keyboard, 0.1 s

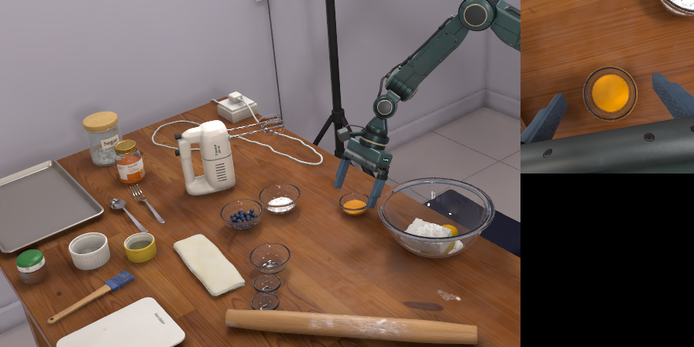R 119 959 1508, -40 88 -27, -56 0 83, 110. Camera 1012, -6 50 86, 99 11 0

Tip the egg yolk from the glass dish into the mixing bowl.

> a1 f7 s1
